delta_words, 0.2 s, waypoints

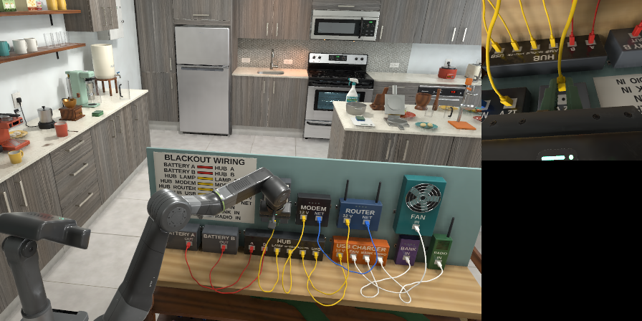R 144 773 1191, 5 87 50, -99 -1 12, 12. Base. Camera 983, 1 40 92, 100 -2 0

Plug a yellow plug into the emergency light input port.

R right 1 away 5 tipaway 0 close 12 B500500500
